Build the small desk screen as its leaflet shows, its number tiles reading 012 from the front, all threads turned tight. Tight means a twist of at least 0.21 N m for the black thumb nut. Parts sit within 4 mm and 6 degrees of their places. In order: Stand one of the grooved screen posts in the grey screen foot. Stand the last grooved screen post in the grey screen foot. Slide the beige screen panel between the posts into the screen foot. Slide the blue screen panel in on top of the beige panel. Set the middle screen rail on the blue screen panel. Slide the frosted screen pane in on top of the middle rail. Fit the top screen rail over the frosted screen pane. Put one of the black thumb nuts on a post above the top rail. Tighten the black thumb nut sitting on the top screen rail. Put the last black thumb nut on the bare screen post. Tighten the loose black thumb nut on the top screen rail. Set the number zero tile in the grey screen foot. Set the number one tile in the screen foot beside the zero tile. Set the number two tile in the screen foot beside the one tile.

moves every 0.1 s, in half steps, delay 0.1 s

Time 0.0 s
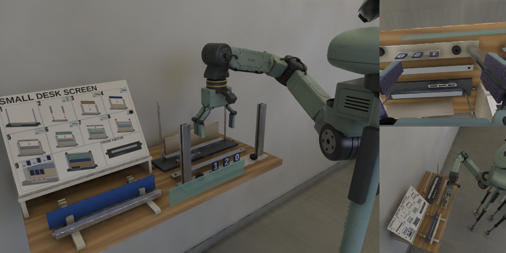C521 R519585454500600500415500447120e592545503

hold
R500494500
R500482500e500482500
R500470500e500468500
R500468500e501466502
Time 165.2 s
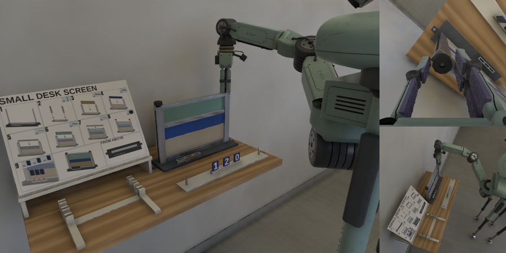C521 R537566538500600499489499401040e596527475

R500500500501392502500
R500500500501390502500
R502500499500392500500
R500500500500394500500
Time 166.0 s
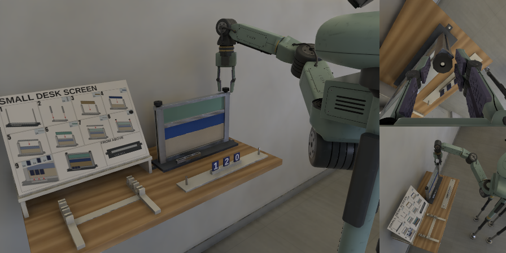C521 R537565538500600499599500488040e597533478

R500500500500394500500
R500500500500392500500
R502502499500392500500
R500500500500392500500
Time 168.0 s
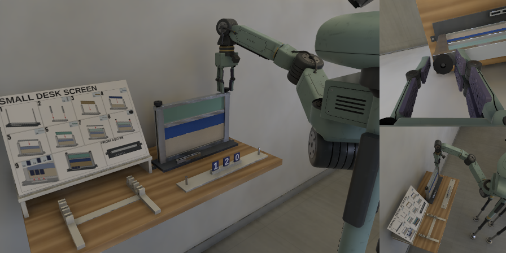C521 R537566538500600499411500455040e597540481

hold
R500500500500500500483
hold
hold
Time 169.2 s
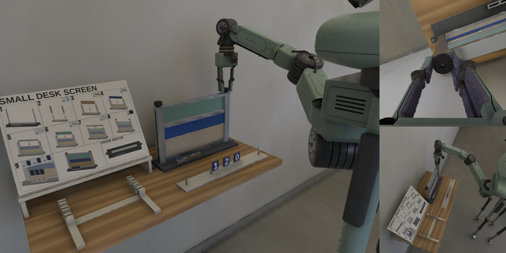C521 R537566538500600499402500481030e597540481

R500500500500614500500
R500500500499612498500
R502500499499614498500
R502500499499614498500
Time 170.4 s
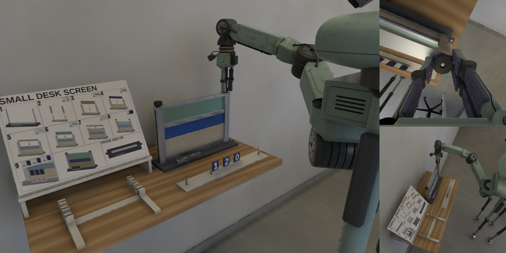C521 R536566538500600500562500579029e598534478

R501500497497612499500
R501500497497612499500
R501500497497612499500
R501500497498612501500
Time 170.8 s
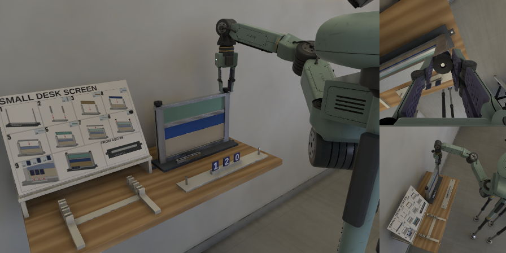C521 R536566538500600500600500510029e597531477

R501500497498614501500e500498500
R501500497497612499500
R501500497497612499500
R501500497499614498500e501504502
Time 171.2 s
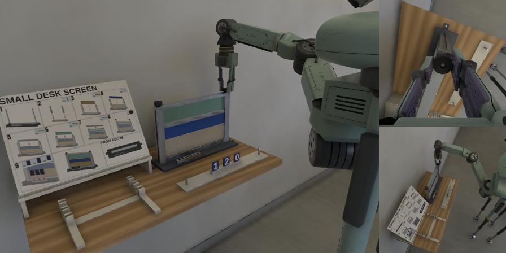C521 R537566538500600500576500435029e597529476

R501500497499614498500
R499500498497614499500
R499500498498610501500
R499500498498612501500
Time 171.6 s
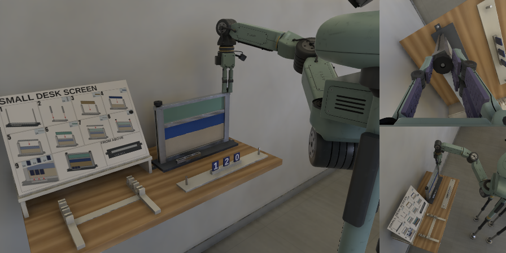C521 R537566538500600500504500400029e597529475

R499500498498584501500
R500500500498542501500
hold
R500500500498502501500
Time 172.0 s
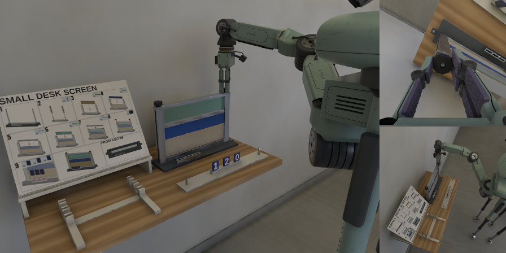C521 R537566538500600500458500409029e597526474

hold
R500500500498500501511
hold
hold
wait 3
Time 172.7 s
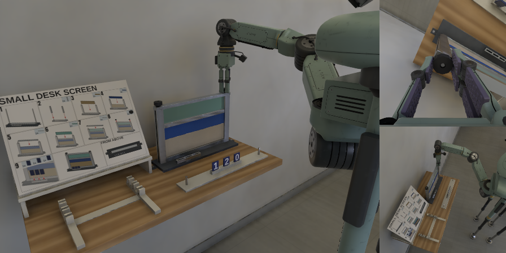C521 R537566538500600500457500410029e596526474

R499500498
hold
hold
R500500500500474500500
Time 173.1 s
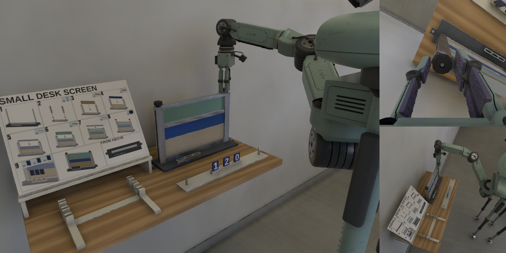C521 R537566538500600499457499410041e596526474

R500500500500432500500
R500500500500404500500
R500500500500394500500
R500500500500394500500
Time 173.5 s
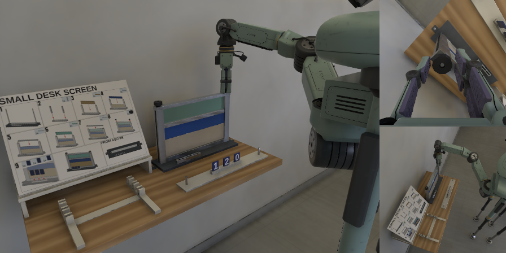C521 R537566538500600499496499400041e597528475

R500502500501394502500
R500502500501394502500
R500500500500396500500
R500500500500392500500
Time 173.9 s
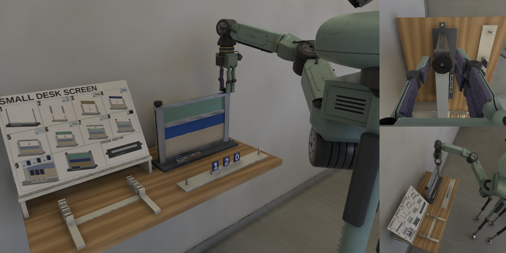C521 R537566538500600499566500425041e598531477

R500500500500394500500
R500500500500396500500
R500500500500396500500
R500500500501396502500
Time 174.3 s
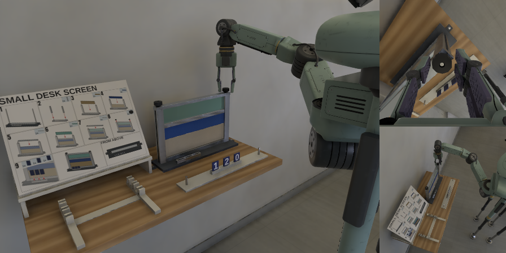C521 R537566538500600499600500492041e597534478

R500500500501396502500
R500500500500394500500
R500500500500394500500
R500500500500392500500
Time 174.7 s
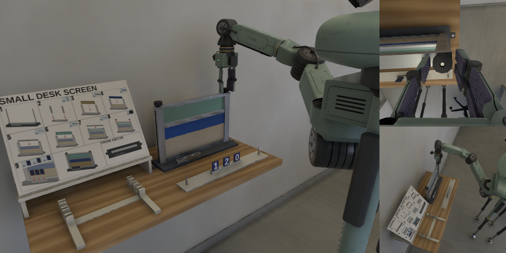C521 R537566538500600500579500562041e598536479

R500500500500392500500
R500500500500392500500
R500500500500396500500
R500500500500394500500
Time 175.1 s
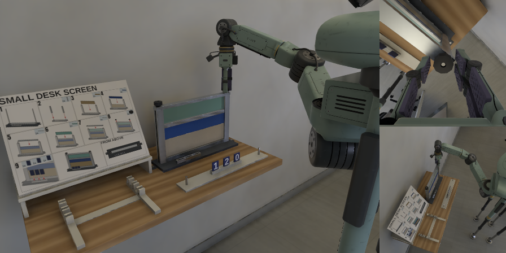C521 R537566538500600500514500599041e597538480

R500500500500396500500
R500500500498406501500
R500500500498424501500
R500502500500452500500
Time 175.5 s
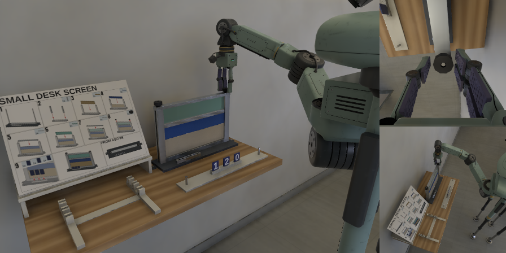C521 R537566538500600499444501583041e597540481

R500500500500480500500
R500500500
R498500501500500500460
hold
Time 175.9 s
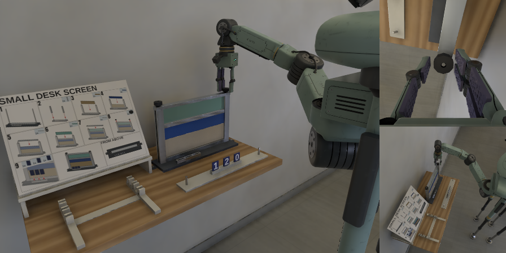C521 R537566538500600499427501568041e597540481

R500500500
hold
hold
hold
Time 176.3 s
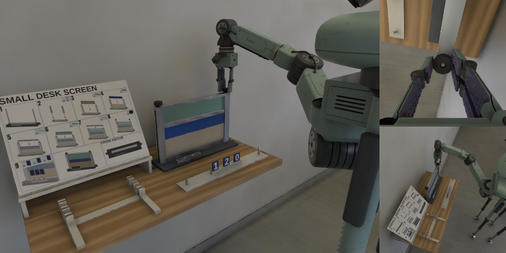C521 R536566538500600499427501568030e597540481

hold
R500500500500526500500
R500500500500564500500
R500500500500592500500
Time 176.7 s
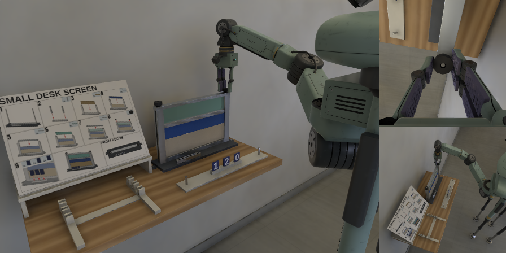C521 R536566538500600499432501573029e597540481

R502500499500600500500
R502500499499600498500
R502500499499602498500
R502500499499600498500
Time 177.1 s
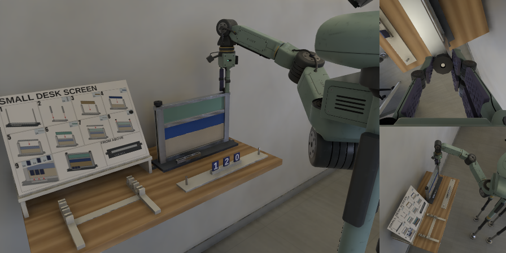C521 R536566538500600499493501600029e597539480

R502500499499600498500
R502500499499600498500
R502500499499602498500
R502500499499602498500
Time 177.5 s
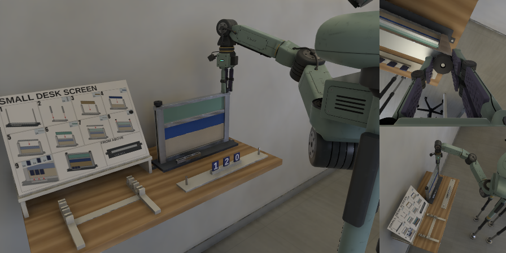C521 R536566538499600500561501579029e598537480

R502500499499602498500
R502500499499602498500
R502500499497602499500
R502500499497592499500
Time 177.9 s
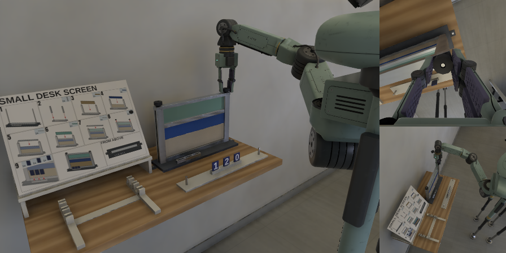C521 R536566538499600500598501519029e598534478

R501500497497574499500
R501500497499564498500
R501500497499560498500
R501500497497544499500
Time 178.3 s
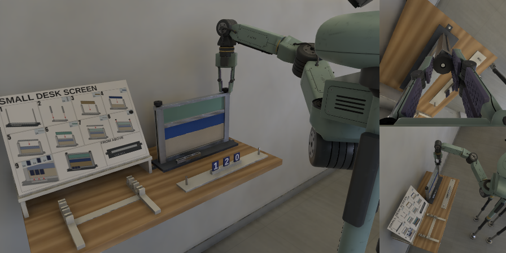C521 R536566538499600500593501463029e598532477

R501500497497522499500
hold
hold
R500500500500500500500
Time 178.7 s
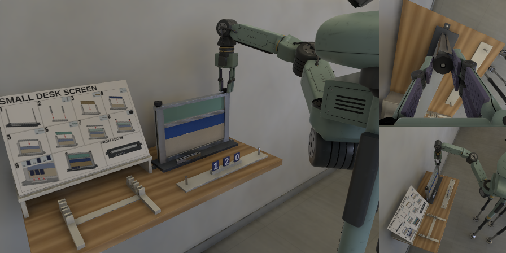C521 R536566538499600500584500446029e598532477

hold
hold
hold
R500500500500500500518
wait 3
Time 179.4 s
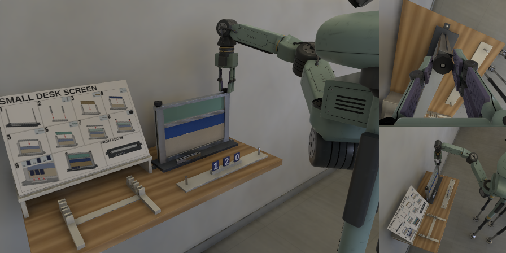C521 R536566538499600500584500446040e598532477

hold
hold
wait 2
R501492497
R501482497499500498500
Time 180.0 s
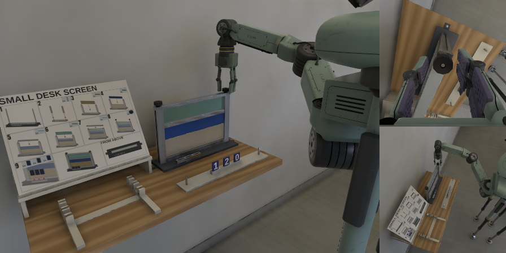C521 R536566538499600500584500446047e598532477

R503468495499494498500
R503464491499484498479
R506468481500464500500
R509478470500444500500
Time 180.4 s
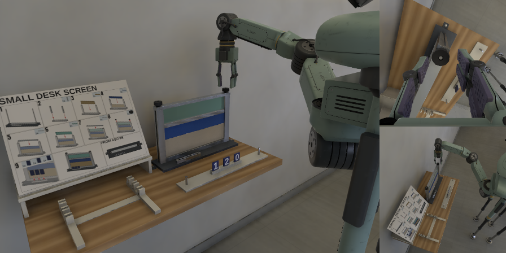C521 R537560537500600500588500453046e596530476

R512492460500426500500
R514502453500414500500
R515508451498406501500
R515510449497404499500
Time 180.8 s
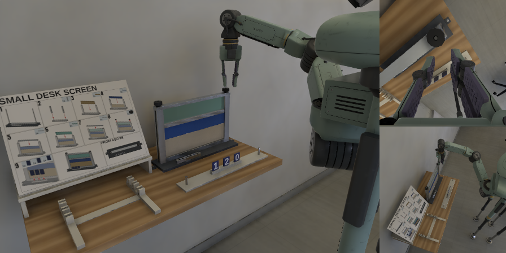C521 R540559527500600500599500516026e606529474

R514518447497404499500
R512526448500408500500
R509542444498412501500
R503560440498416501500
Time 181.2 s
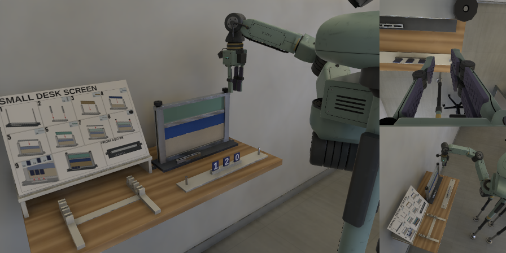C521 R543563517501600501573499568026e614533474

R499578435498416501500
R497588434498418501500e542540499
R495592434497422499500e537536496
R496596432497422499500e532542500
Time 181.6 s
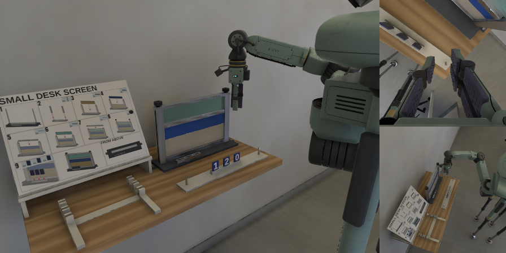C521 R543579504500600501522499598026e623542474

R494596432498422501500e530534496
R495592434498422501500e525534498
R496584438498430501500
R498572448498440501500
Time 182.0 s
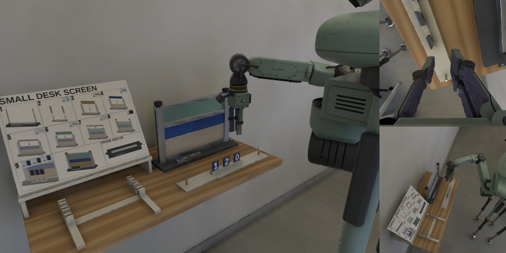C521 R542599490500600501466499594026e629549474

R498552463498456501500
R498532475498472501500
R499514490500488500500
hold
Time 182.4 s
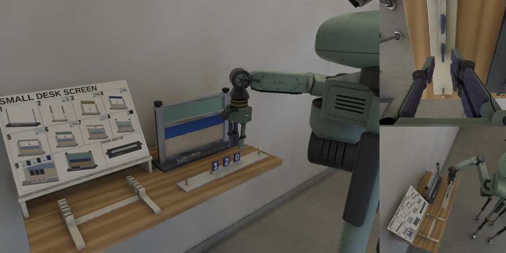C521 R542608482500600500441500581026e631557475

hold
hold
R500506500
R500516500498500501492
R500526500
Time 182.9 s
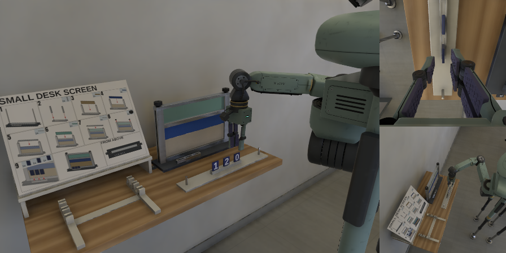C521 R542609482500600500441500581026e631558475

R501534502
R499536503
R498536501
R500526500
